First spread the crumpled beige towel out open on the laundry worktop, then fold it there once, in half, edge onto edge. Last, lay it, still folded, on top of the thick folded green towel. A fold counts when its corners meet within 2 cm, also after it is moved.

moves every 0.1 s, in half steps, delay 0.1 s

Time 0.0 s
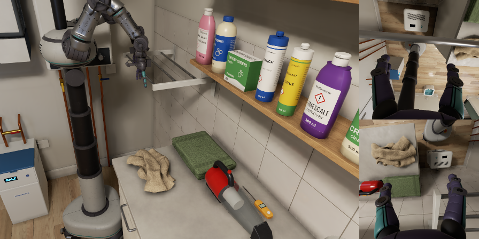C531 R463615518500600500457500590083t500450596i508549597m492549597e425532516 L449619582500600500542500409083t500550596i508451597m492451597e410562618

hold
R504498498500502500500t500504500i500496500m500496500 L492496497497502498500
R511494495498506499500t500507500i500493500m500493500 L480490491491508491500
R520488492496512499500t500510500i500490500m500490500 L463482484484516484500
R531480487494518498500t500511500i500490500m500490500 L445474474476524478500
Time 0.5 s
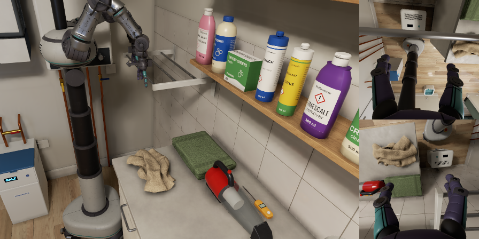C531 R466614517501600499462501592074t500457596i508542597m492542597e426532516 L445617580506600493537492407083t500550596i508451597m492451597e407559622

R538476485494522498500t500509500i500489500m500489500 L436468470469528471500
R540476484494524498500t500507500i500489500m500489500 L435470467468530465500
R538476485492524497500t500505500i500491500m500491500 L443474470469532464500
R532476486494522498500t500505500i500496500m500496500 L452480474471530465500
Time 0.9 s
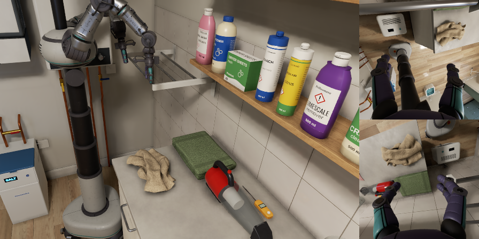C531 R474609514501600493478507597053t500466597i508530597m492530597e428534519 L432611573525591467510464407083t500550596i508451597m492451597e397554634

R524482490496516499500t500506500i500497500m500497500 L462486481476522471500
R515488493498512499500t500504500i500493499m500493499 L473492486485516480500
R508492496498506499500t500497500i500499500m500499500 L487494491491510489500
Rt500499500 L495498497
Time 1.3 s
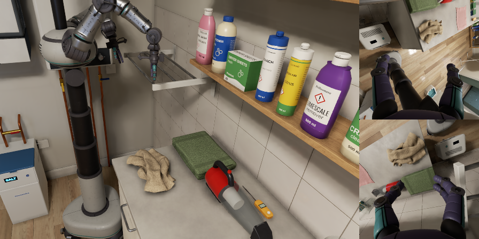C531 R478606512501600491488509599044t500470597i508525597m492525597e430535520 L426608570534581452491452413083t500550596i508451597m492451597e393554639

Rt500501499i500501500m500501500 L498500499
Ri500501500m500501500
Rt500503500
R500502500 L500502500
R500508500t500501500e500508503 L500506500e501506498
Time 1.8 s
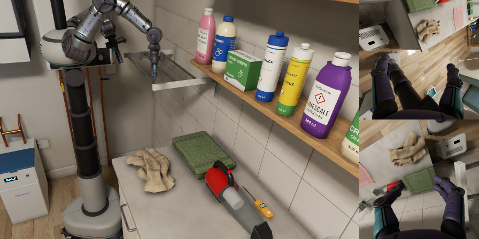C531 R478606512501600491487509599044t500472596i508527597m492527597e430535520 L426609569534581451491451413083t500550596i508451597m492451597e393555639

R500514500e500516503 L500514500e500514500
R500520500e499522502 L500522500e500522500
R500526500e498528499 L500528500e500528500
R498534499e498536499 L498534499e498534499
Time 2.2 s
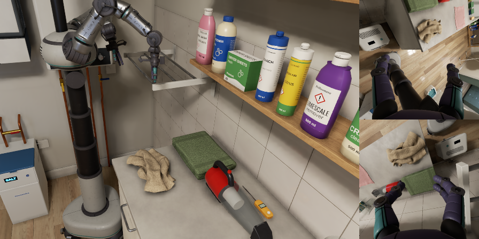C531 R478611512501600491487509599043t500472596i508527597m492527597e430539520 L427613569534581451491451413083t500550596i508451597m492451597e393559639

R498540499e500542500 L498540499e500540500
R499546502e502544501 L500546500e503544500
R499552502e504544501 L500552500e506546499
R500550500e504544501 L499550502e503544500
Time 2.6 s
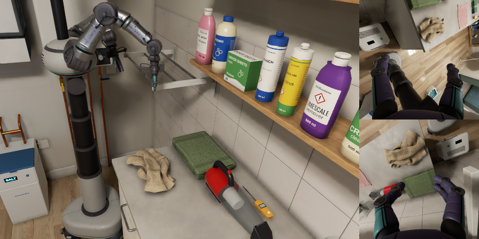C531 R478621512501600491487509599043t500472596i508527597m492527597e431549520 L426624569534581452491451413083t500550596i508451597m492451597e394569639

R500542500e501542498 L497542500e500542500
R498538499e498540499 L498538499e500540500
R498538499e500540500 L500538500e500540500
R500540500e500540500 L500540500e500540500
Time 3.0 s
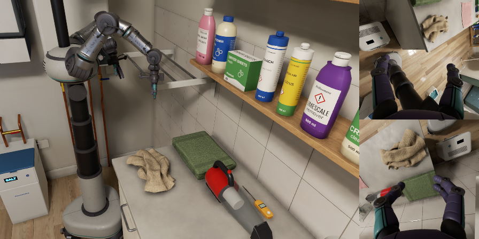C531 R478630512501600491487509599043t500472596i508527597m492527597e431558520 L426633569534581452491451413083t500550596i508451597m492451597e394578639

R500538500e500540500 L500538500e500540500
R500540500e500540500 L500540500e500540500
R500540500e500540500 L500540500e500540500
R500538500e500540500 L498538499e500540500
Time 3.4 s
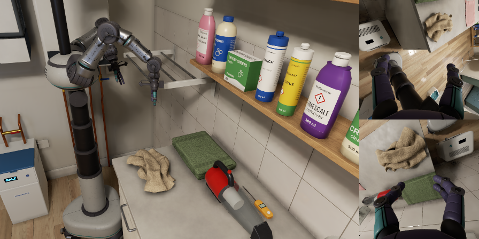C531 R478639512501600491487509599043t500472596i508527597m492527597e431566520 L426642569534581452491451413083t500550596i508451597m492451597e394586639

R500536500e497540500 L498536499e500540500
R498540499e500542500 L500542500e500542500
R498542499e500542500 L500542500e500542500
R500544500e500542500 L500542500e500542500
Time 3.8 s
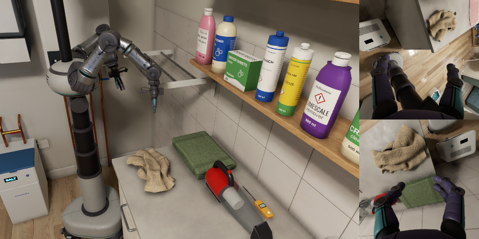C531 R478648512501600491487509599043t500472596i508527597m492527597e431575520 L426650569534581452491451413083t500550596i508451597m492451597e394595639

R499542502e500542500 L500542500e500542500
R499538502e500540500 L500540500e500540500
R500538500e500540500 L497538500e500538500
R500538500e500540500 L497538500e500538500
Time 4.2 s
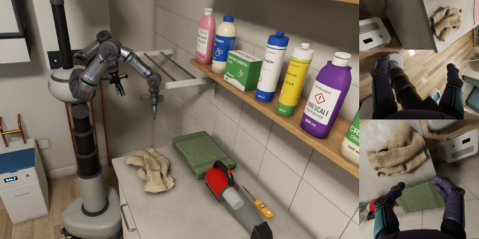C531 R478657512501600491487509599043t500472596i508527597m492527597e431584520 L426659569534581452491451413083t500550596i508451597m492451597e394604639

R498538499e500540500 L500538500e500540500
R498540499e500540500 L500540500e500542500
R500540500e500540500 L500540500e500540500
R500540500e500540500 L500540500e501540498
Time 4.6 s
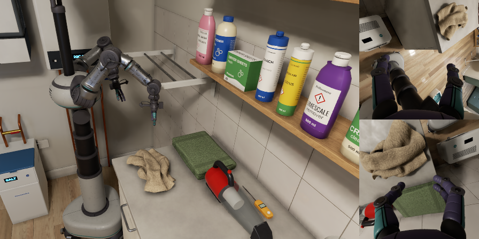C531 R478666512501600491487509599043t500472596i508527597m492527597e431593520 L426668569534581452491451413083t500550596i508451597m492451597e394613639

R500538500e500540500 L500538500e500540500
R500540500e500540500 L500540500e500540500
R500540500e500540500 L500540500e500540500
R498540499e500540500 L498540499e500540500
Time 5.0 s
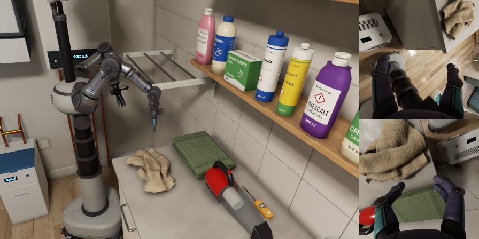C531 R478675512501600491487509599043t500472596i508527597m492527597e431602520 L426677570534581452491451413083t500550596i508451597m492451597e394622639

R498538499e498540499 L498538499e500540500
R500538500e500540500 L500538500e500540500
R500538500e500540500 L500538500e500540500
R500540500e500540500 L500540500e500540500
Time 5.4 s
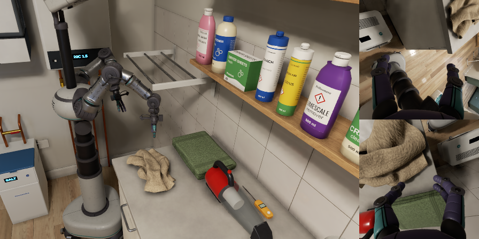C531 R478683512501600491487509599043t500472596i508527597m492527597e431610520 L426685569534581452491451413083t500550596i508451597m492451597e394630639

R500538500e500540500 L500540500e500540500
R499540502e500540500 L500540500e500540500
R499538502e499540502 L497538500e498538499
R498532499e497538500 L497532500e497538500
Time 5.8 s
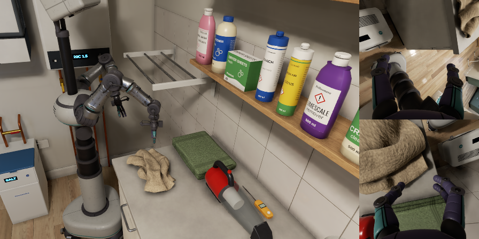C531 R478692512501600491487509599043t500472596i508527597m492527597e431619520 L426694569534581452491452413083t500550596i508451597m492451597e394639639

R498524499e496534499 L500524500e494534501
R500518500e497524500 L500518500e497524500
R500510500e500514500 L500512500e500512500
R500504500 Le501504498
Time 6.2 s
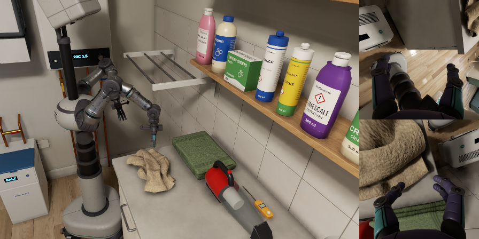C531 R478696512501600491487509599043t500472596i508527597m492527597e430624520 L426698569534581452491451413083t500550596i508451597m492451597e393644639

hold
hold
R500508500
R498516499
R500526497
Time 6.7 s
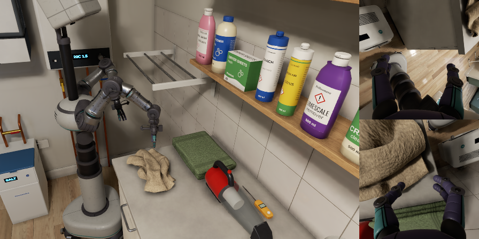C531 R478697512501600491487509599043t500472596i508527597m492527597e430625520 L426699570534581452491451413083t500550596i508451597m492451597e393644639

R500536497
R500540497
R500538497
R500530497
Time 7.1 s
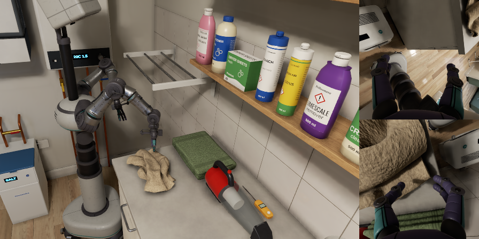C531 R478705511501600491487509599043t500472596i508527597m492527597e434628520 L426699570534581452491451413083t500550596i508451597m492451597e393644639

R498520499
hold
R500502500
hold
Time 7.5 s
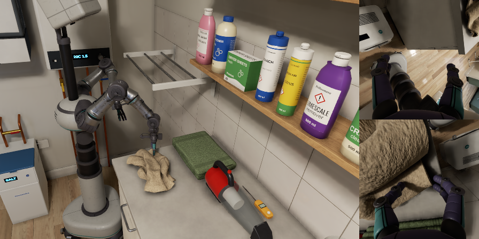C531 R478708511501600491487509599043t500472596i508527597m492527597e435629520 L426699570534581452491451413083t500550596i508451597m492451597e393644639

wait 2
R500504500
R500510500
R498512499
R498512499
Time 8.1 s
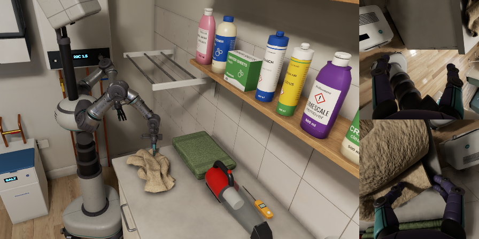C531 R478710511501600491487509599044t500472596i508527597m492527597e436630520 L426699570534581452491451413083t500550596i508451597m492451597e393644639

R500500500
hold
hold
hold
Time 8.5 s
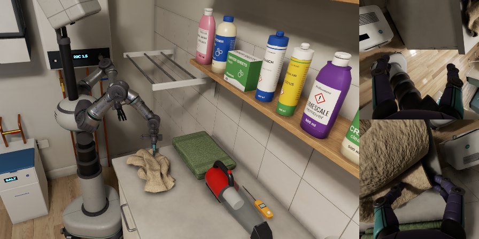C531 R478710511501600491487509599044t500472596i508527597m492527597e436630520 L426699569534581452491451413083t500550596i508451597m492451597e393644639

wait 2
Ri500499500m500499500
Rt500504501i500496500m500496500
Rt500505500i500495500m500495500
Ri500495500m500495500
Rt500505500i500495500m500495500
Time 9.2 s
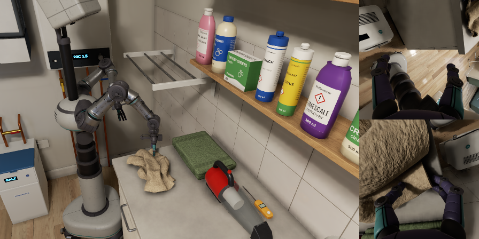C531 R478710511501600491487509599038t500474596i508523597m492523597e436630520 L426699569534581452491451413083t500550596i508451597m492451597e393644639

Rt500505500i500495500m500495500
Rt500505500i500495500m500495500
Rt500505500i500495500m500494500
Rt500505500i500494500m500494500
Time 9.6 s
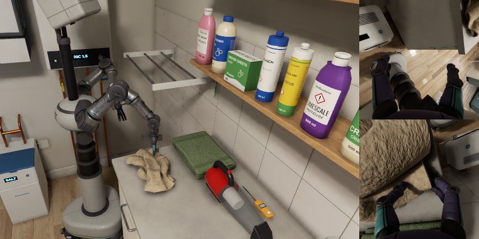C531 R478710511501600491487509599030t500476596i508518597m492518597e436630520 L426699569534581452491451413083t500550596i508451597m492451597e393644639

Rt500505500i500494500m500494500
Rt500505500i500494500m500494500
Rt500506500i500494500m500494500
Ri500494500m500494500
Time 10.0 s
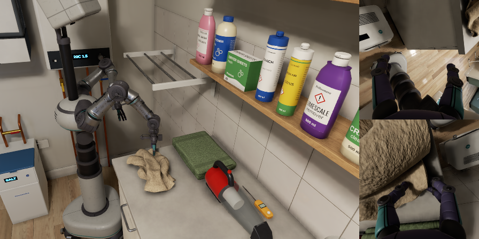C531 R478710511501600491487509599022t500479596i508511597m492512597e436630520 L426699569534581452491451413083t500550596i508451597m492451597e393644639

Rt500506500i500494500m500493500
Rt500506499i500494499m500493499
Rt500506499i500494499m500493499
Rt500507499i500494499m500493499
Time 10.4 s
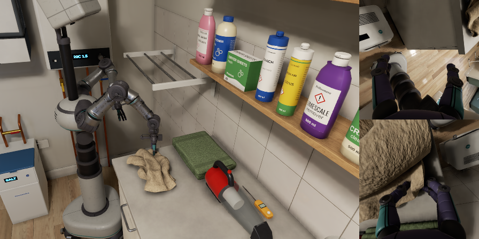C531 R478709511501600491487509599013t500481596i508505597m492506597e436630520 L426699569534581452491451413083t500550596i508451597m492451597e393644639

Rt500502500i500495500
Ri500495500m500493499
Rt500501500i500495500m500493499
Rt500508498i500495498m500494497
Rt500517494i500490494m500488493
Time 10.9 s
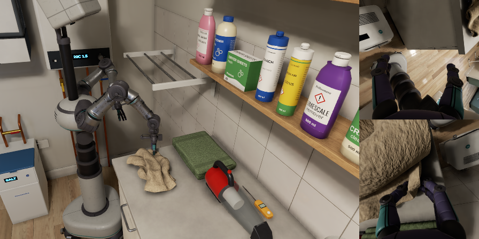C531 R478709511501600491487509599009t500481597i508501598m492502598e436630520 L426699570534581452491451413083t500550596i508451597m492451597e393644639

Rt500524489i500485490m500483489
hold
hold
hold
R494492498501510498500 L501498498498504496500t500497500i500503500m500503500
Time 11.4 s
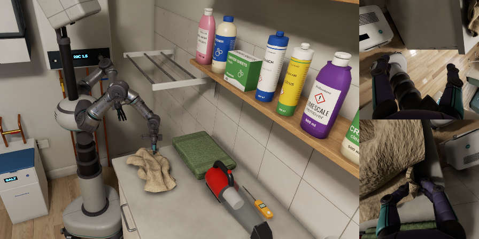C531 R478710511501600491487509599003t500485595i508498596m492501597e436630520 L426699569534581452491451413083t500550596i508451597m492451597e393644639

R490482498503522495500 L502498494497508490500t500494500i500506500m500506500
R482468497507536493500 L504496491494512484500t500491500i500509500m500509500
R473454496510548490500 L506494487490518479500t500494500i500501500m500501500
R469444495509556487500 L508494486490520476500t500491502i500506502m500506502
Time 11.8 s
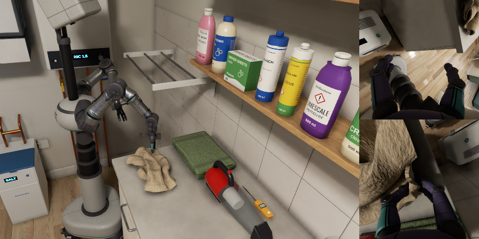C531 R475704510504600494508506600003t500486595i508498596m492501597e430625520 L427698568537576446481450416073t500543596i508458597m492458597e393646640

R467442494509560487500 L507494483490522473500t500502500i500501500m500501500
R467442494511560488500 L507494483490522473500t500500499i500503499m500503499
R469440495511560488500 L509494484490522473500t500500499i500501499m500501499
R469440495509560487500e441482539 L509494484490522473500t500497500
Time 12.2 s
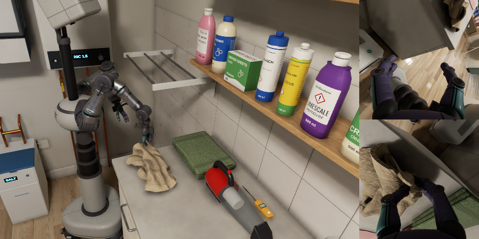C531 R468692510512599498550496586002t500486595i508498595m492501597e417618523 L429697564540563434458449425069t500541596i508460597m492460597e394652642

R467438494508556489500e443492553 L509494484490522473500t500485501i500511501m500511501
R469430493500546493500 L506494485489520470500t500501500i500501500m500501500
R469420488493536500500 L504496483490518469500t500497500i500504500m500504500
R469408485485524507500 L503496482493514468500t500506499i500497499m500497499
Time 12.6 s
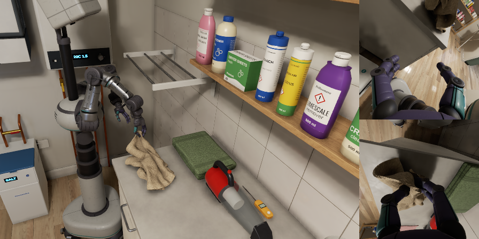C531 R461677508518598494578490561002t500486595i508498595m492501597e405617534 L430695560541549423436455438058t500535597i508465598m492465598e396661645

R468402483480514511500e476506534 L501496481494512467500
R468398483478510514500e487506525 L498496482495512465500
R468398483479508517500e495504511 L500496483494514464500
R468398483477510516500 L500496483494514464500i500499500m500499500
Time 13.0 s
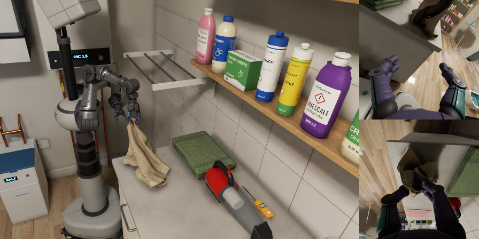C531 R454656505508597479585504553002t500486595i508497595m492500597e401618539 L431694556544534417421470447064t500538596i508463597m492463597e397673645

R468398483478508514500 L500496483494512467500
R471402492481504506500 L499496484495510469500
R474406502485498497500e497498498 L499496487494508474500
R477410516490490483500e491502509 L500498490492504480500
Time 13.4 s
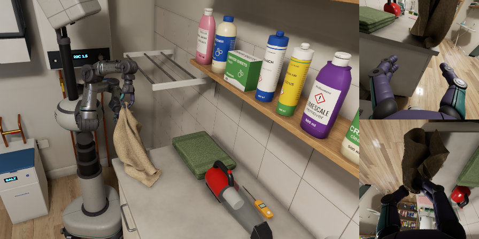C531 R448634502500593464586518547002t500486595i508497595m492500597e401617538 L430693553543519412411489455065t500539596i508462597m492462597e398682644

R482414529494482474500e488504514 L499500492490502486500
R486416534496478468500e491504509 L500500493489502488500
R486416534497478466500e494500501 L500500493491500489500
R485418536496476463500e495498497 L499502494491500489500
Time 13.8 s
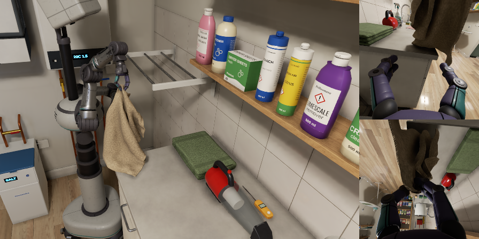C531 R444615508524589461582503558002t500486595i508497595m492500597e399618539 L431693551542508410410495457065t500539596i508462597m492462597e396691643

R485420536496476463500e499496492 L499502494491500489500
R484426533492482465500e503496485 L501500496491500491500
R488432528489490468500e508494479 L501500496493500493500
R492442521481502472500 L500500497496500495500
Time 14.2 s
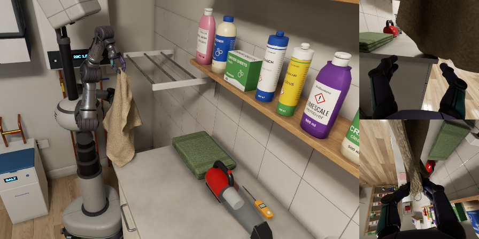C531 R442599516552577462571487569002t500486595i508497595m492501597e400617536 L430693550543498410410499457065t500539596i508462597m492462597e394698641

R495450514477514474500t500519491 L500500497
R496456512473522476500
R496460509471526475500
R497464508470524477500
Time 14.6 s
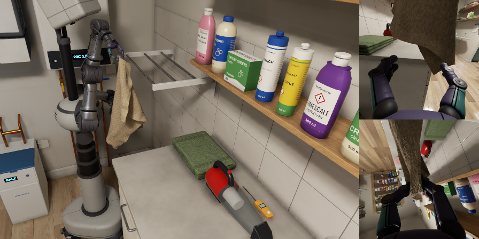C531 R441588518559558443575486564002t500486595i508497595m492501597e404617535 L431693550543497410410500457065t500539596i508462597m492462597e394699641

R497466508473522479500e516502501
R499474504480518483500e519500494
R499484502486512488500e512502496
R497492500e506502499
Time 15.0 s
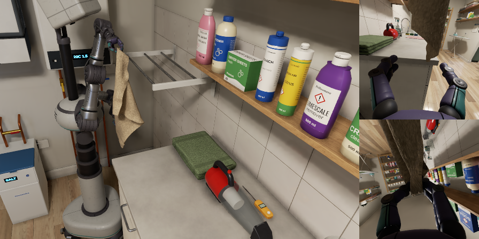C531 R440581519556538426582485555002t500486595i508497595m492501597e407617535 L431693549543497410410500457065t500539596i508462597m492462597e394699641

R499496502498502499500i500489493
hold
R500500500
hold
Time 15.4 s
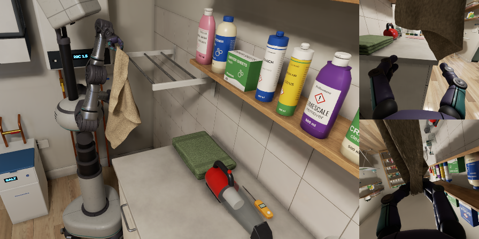C531 R440581520555536424583485553002t500486595i508497595m492501597e407617535 L431693550543497410410500457065t500539596i508462597m492462597e394699641

hold
hold
hold
hold
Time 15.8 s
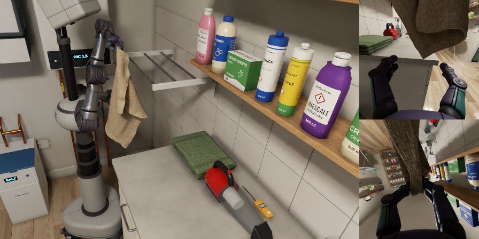C531 R440581520555536424583485553002t500486595i508497595m492501597e407617535 L431693550543497410410500457065t500539596i508462597m492462597e394699641

hold
hold
hold
hold
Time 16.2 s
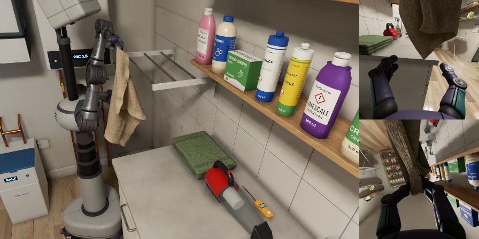C531 R440581520555536425583485553002t500486595i508497595m492501597e407617535 L431693550543497410410500457065t500539596i508462597m492462597e394699641

hold
hold
hold
hold
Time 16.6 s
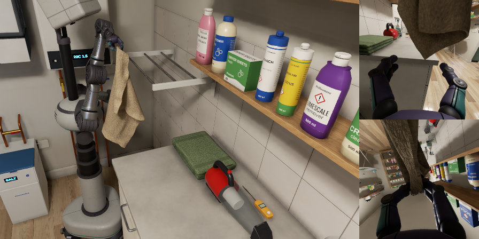C531 R440581520555536425583485553002t500486595i508497595m492501597e407617535 L431693550543497410410500457065t500539596i508462597m492462597e394699641

hold
hold
hold
hold
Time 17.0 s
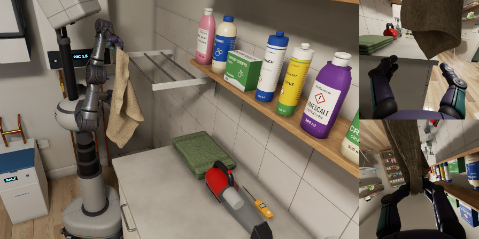C531 R440581520555536425583485553002t500486595i508497595m492501597e407617535 L430693550543497410410500457065t500539596i508462597m492462597e394699641

hold
hold
hold
hold
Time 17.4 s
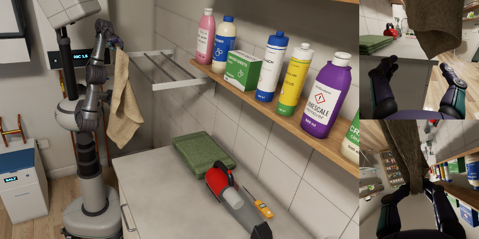C531 R440581520555536425583485553002t500486595i508497595m492501597e407617535 L430693550543497410410500457065t500539596i508462597m492462597e394699641

hold
hold
hold
hold
